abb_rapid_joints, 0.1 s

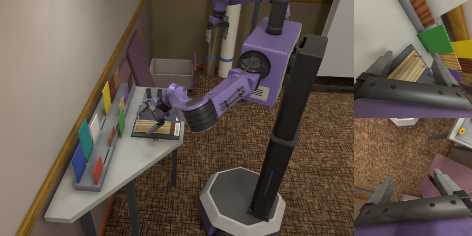R joints 156 73 35 129 75 105 -128, 383 -291 257, 0 1 -100, 62 79 0, 94. L joints 96 82 55 133 -132 -77 -18, 460 344 89, 60 24 -77, 77 -44 46, 93. Torso joints 775. Base. Camera -114 1199 935, 34 -70 -63, -89 -45 2
T_ROB_R: MoveAbsJ [155.7,72.9,34.6,129.0,74.7,105.3,-128.1], vmax, fine, tool0;
T_ROB_R: g_MoveTo 94.0;
T_ROB_L: MoveAbsJ [96.0,82.0,54.9,133.3,-132.0,-77.3,-18.0], vmax, fine, tool0;
T_ROB_L: g_MoveTo 92.9;
Set_torso [774.8];
Set_base [0.0,0.0,0.0];

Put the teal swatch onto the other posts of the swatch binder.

T_ROB_R: MoveAbsJ [155.6,72.9,34.6,129.0,74.7,105.3,-128.1], vmax, fine, tool0;
T_ROB_L: MoveAbsJ [98.8,90.1,57.6,128.6,-131.2,-69.0,3.2], vmax, fine, tool0;
Set_base [0.2,0.0,0.0];
